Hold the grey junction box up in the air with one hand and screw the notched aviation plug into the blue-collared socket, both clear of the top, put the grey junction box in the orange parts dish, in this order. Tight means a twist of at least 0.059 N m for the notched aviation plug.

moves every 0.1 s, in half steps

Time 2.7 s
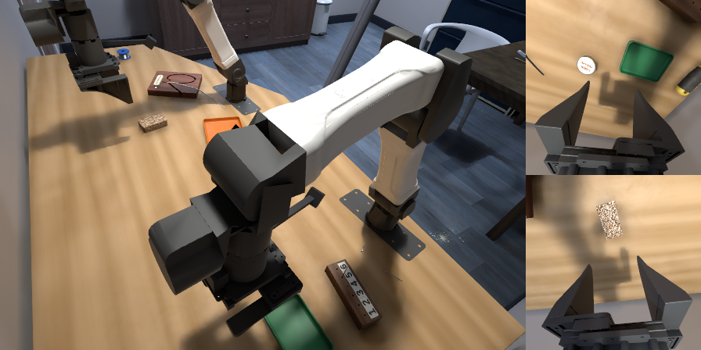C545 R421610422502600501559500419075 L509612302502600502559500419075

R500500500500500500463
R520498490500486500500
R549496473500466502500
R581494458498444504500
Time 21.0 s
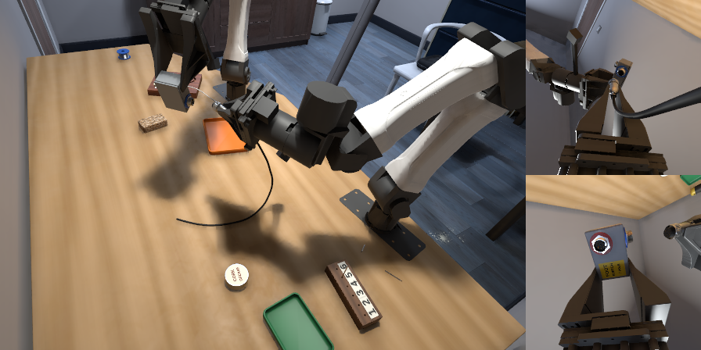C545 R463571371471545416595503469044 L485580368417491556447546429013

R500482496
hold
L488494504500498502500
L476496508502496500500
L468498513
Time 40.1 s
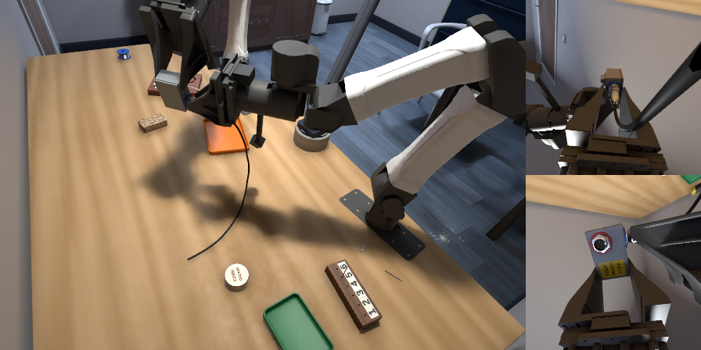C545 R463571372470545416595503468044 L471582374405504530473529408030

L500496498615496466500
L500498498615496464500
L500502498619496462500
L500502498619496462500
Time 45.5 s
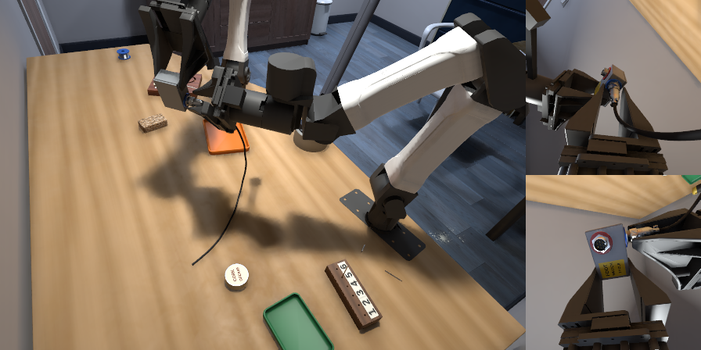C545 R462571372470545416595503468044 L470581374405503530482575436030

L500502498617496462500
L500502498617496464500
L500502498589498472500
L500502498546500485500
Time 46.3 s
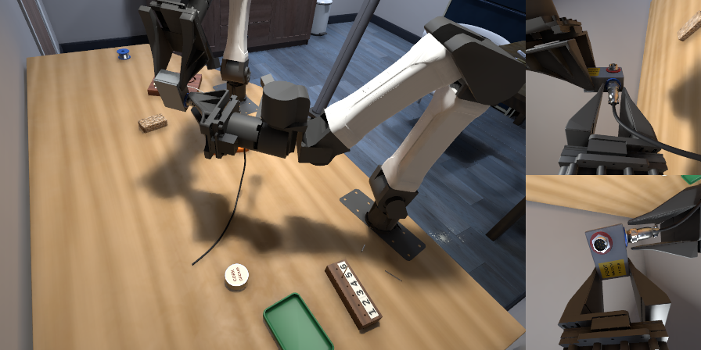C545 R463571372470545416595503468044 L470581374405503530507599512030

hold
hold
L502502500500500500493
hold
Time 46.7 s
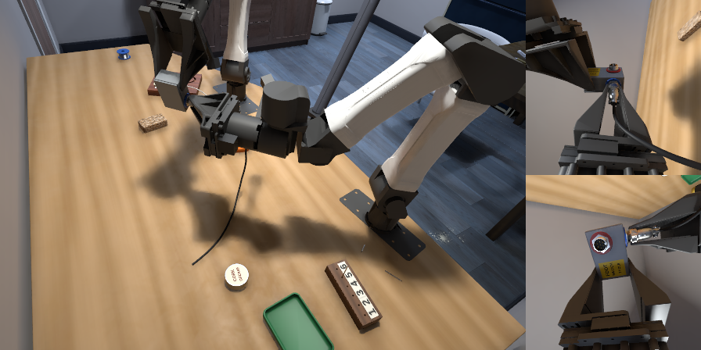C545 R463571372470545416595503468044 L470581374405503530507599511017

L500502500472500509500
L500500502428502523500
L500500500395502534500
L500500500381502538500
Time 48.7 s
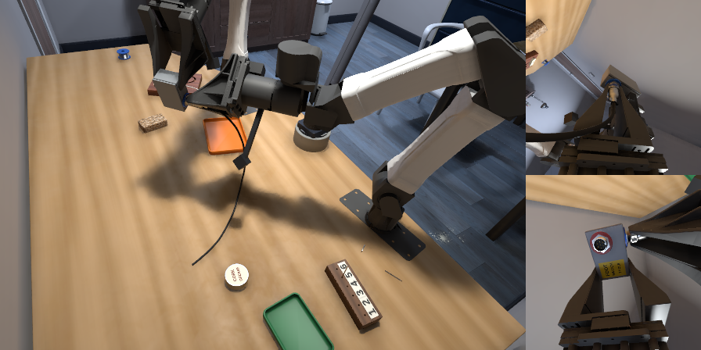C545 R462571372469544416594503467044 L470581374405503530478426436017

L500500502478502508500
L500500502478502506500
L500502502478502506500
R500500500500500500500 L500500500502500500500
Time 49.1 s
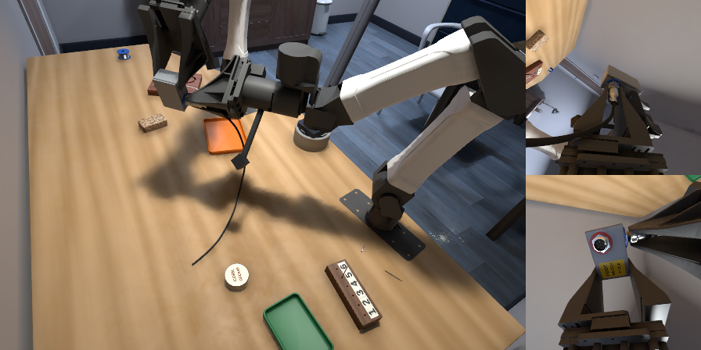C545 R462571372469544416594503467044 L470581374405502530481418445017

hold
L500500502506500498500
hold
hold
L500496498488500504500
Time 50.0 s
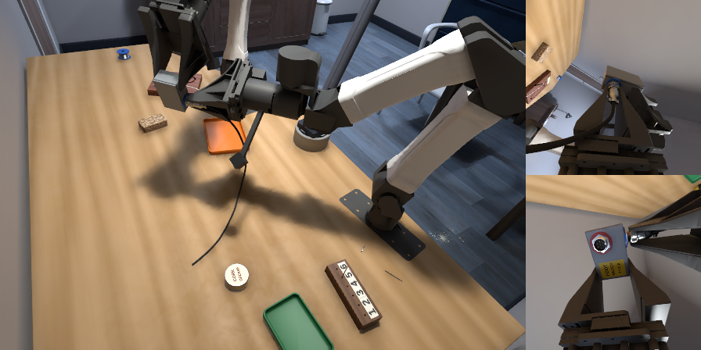C545 R462571372469545416594503467044 L470582374405503530483411457017

L500498498464500513500
L500496498476500508500
hold
hold
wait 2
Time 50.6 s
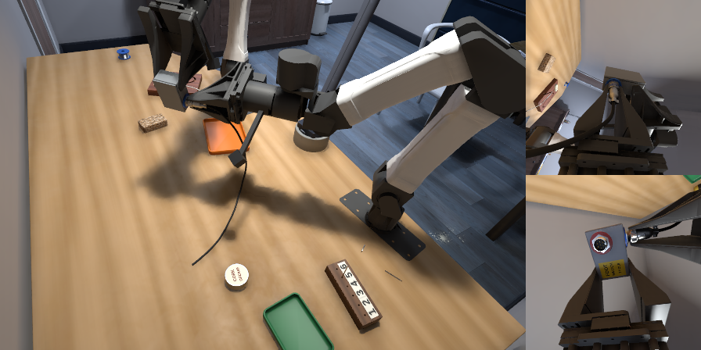C545 R462571372469545416594503467044 L470582374405503530487406469017

L500498500494500504519
hold
L500498498
hold
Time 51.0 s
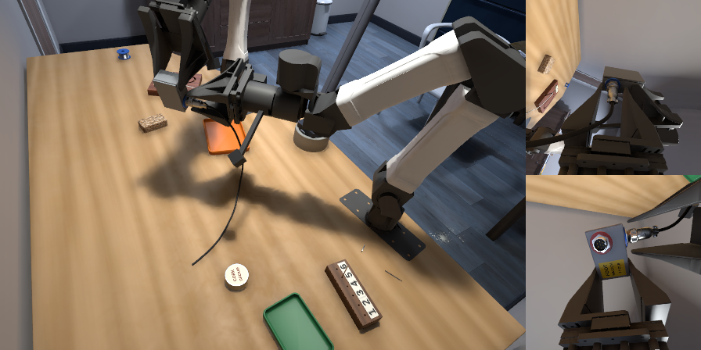C545 R462571372469545416594503467044 L470581374405502530489405471036

L508498502
L522496502
R492500504500500500500 L538494501
R478510512504502496500 L552492503
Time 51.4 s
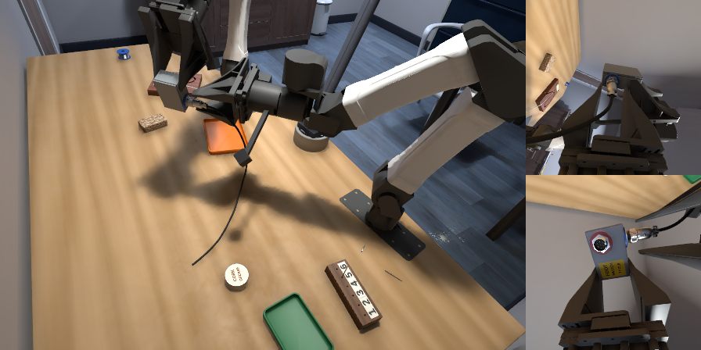C545 R462572372469546417594503467044 L474581374405502530489405471036

R474530525510506486500 L560492501498498500500
R481556540518512476500 L568492493498496498500
R493582554527520465500 L555492473498490498500
R503594562533526459500 L531498449498482500500
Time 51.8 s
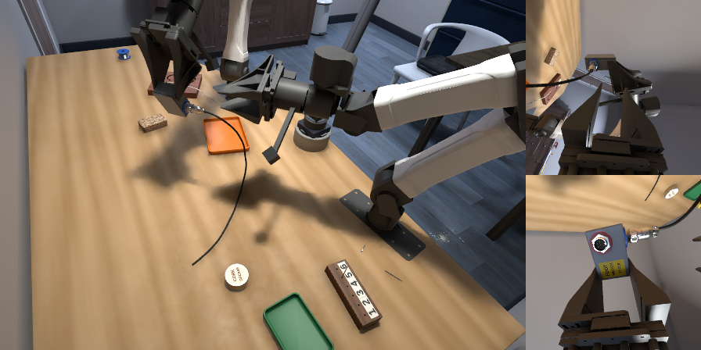C545 R459584381472562427591494459044 L485578372404502527490405471036

R511594568535532455500 L507504442498478498500
R520588578537536453500 L497508438498478498500
R528580585539540453500 L497502444500482500500
R534572591543542455500 L497500452500486500500
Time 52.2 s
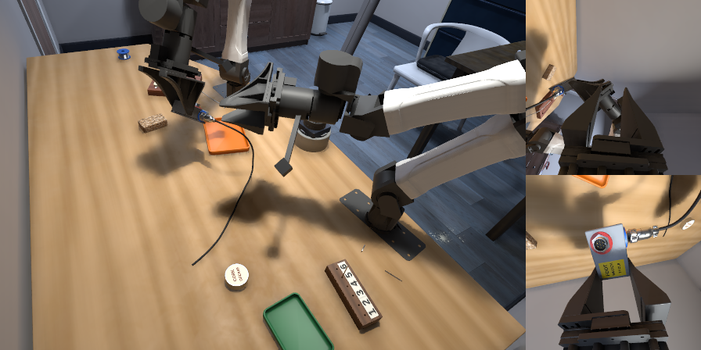C545 R462603396481587454575482436044 L486579361401503514493405470036

R542564597545546455500 L499500466500490500500
R546550597547548457500 L500500482
R550538593547548461500 L502500494
R548528583543546467500
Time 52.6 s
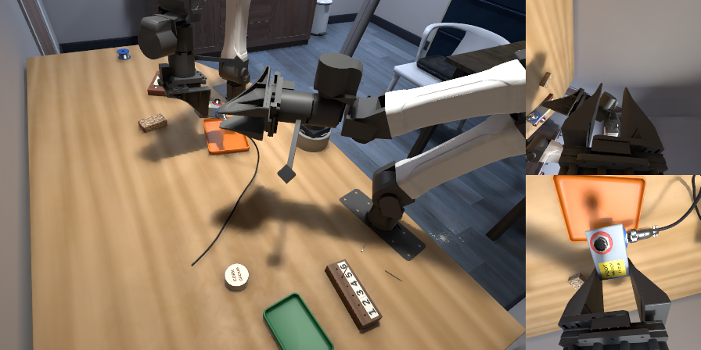C545 R470613414497599485549488414044 L485579357400502510495405470036

R537528565535536473500
R525534543524526482500 L500502498
R514530524512514490500
R508516510
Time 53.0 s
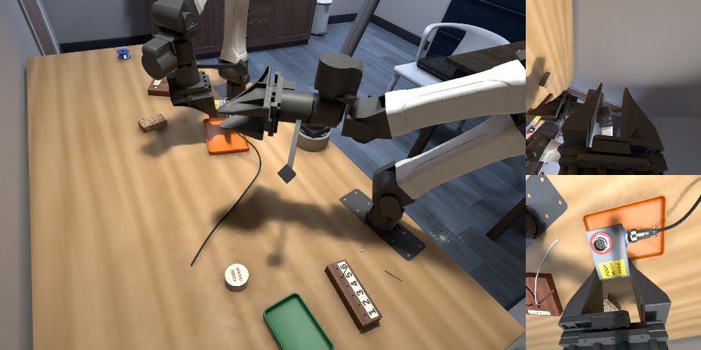C545 R476620426510599506528503404044 L486578357400502510495405470036

R504504502502502496500
hold
R504498500
hold
R504500498
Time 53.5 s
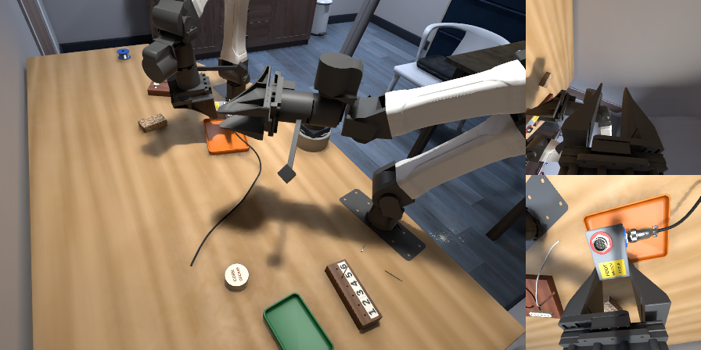C545 R476621426511599507528504404044 L486578357400502510495405470036

R506512498
R508526500
R510538502502500496500
R510542502
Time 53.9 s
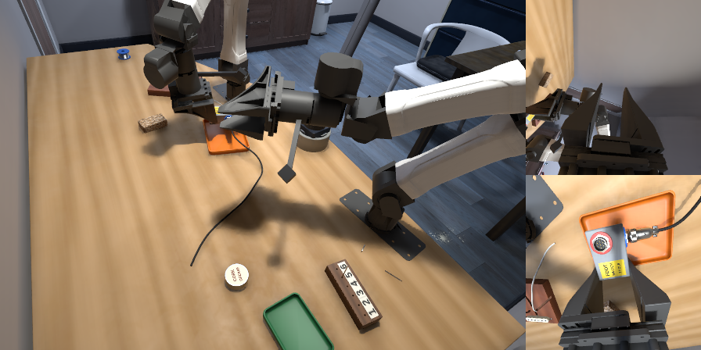C545 R476625426511599507527504404044 L486578357400502510495405470036

R510540500502500496500
R506536498
R506528498
R506518502
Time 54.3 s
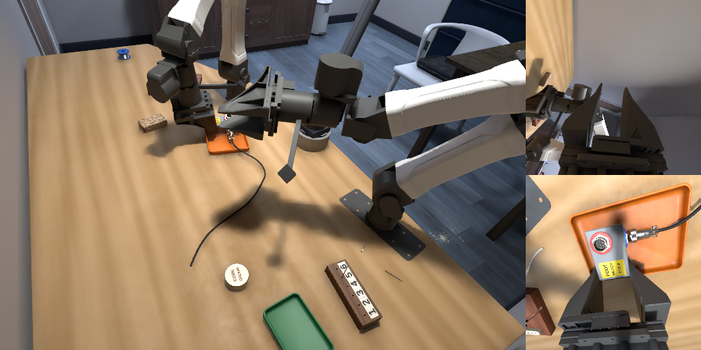C545 R477634426512599508528505404044 L486578357400502510495405470036

R506510502
hold
hold
R502508504502500498516
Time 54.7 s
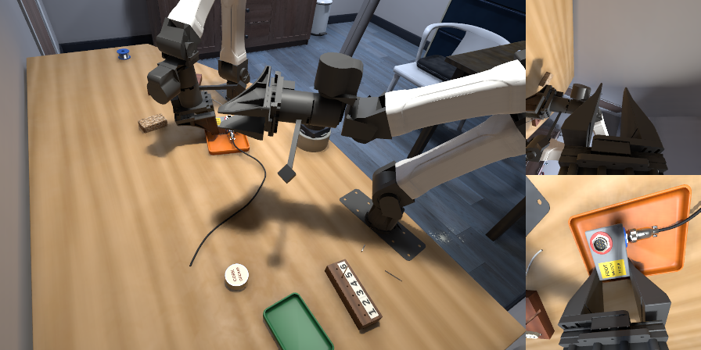C545 R477634426513599507528504404044 L486578357400502510495405470036

hold
hold
hold
hold
R502496504
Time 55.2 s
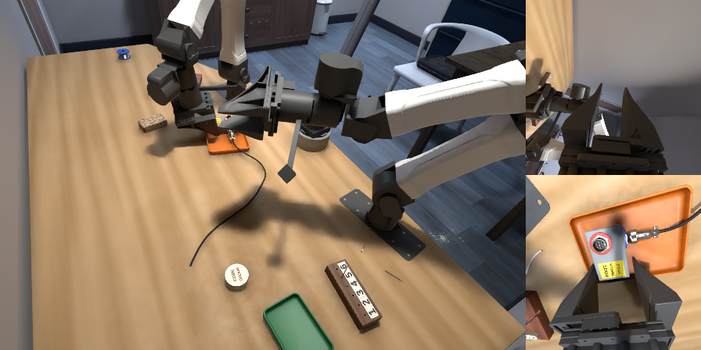C545 R477634426513599508528504404060 L486578357400502510495405470036

R502482508502502500500
R500462508504502500500
R496442502
R494432498500502500500
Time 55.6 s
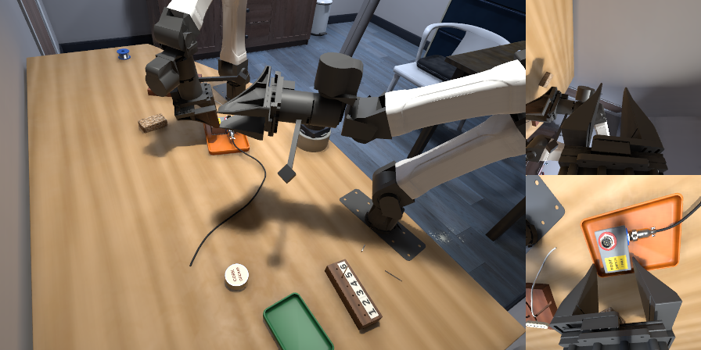C545 R477626427514599510527506404060 L486578357400502510495405470036

R494432500
R496440502502502500500
R496450502
R498468502
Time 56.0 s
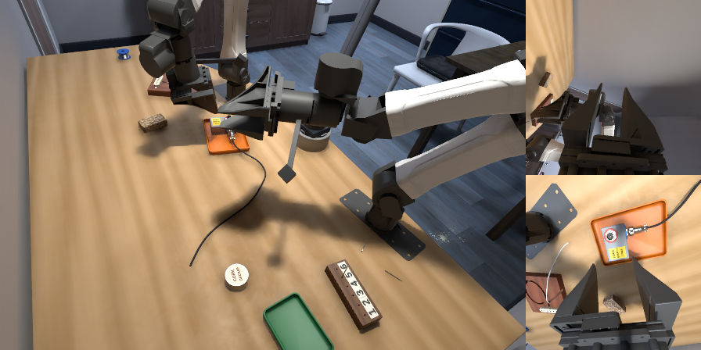C545 R477617427514598511526507404060 L486578357400502510495405470036

R498484502
hold
hold
hold
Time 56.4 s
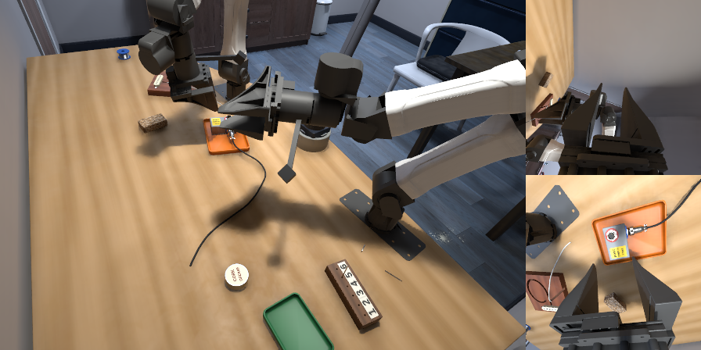C545 R477615428514598511526507404060 L486578357400502510495405470036

hold
hold
hold
hold
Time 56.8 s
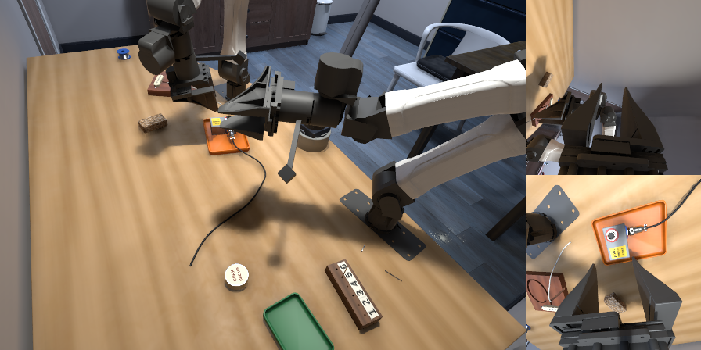C545 R477615428514598511526507404060 L486578357400502510495405470036

done
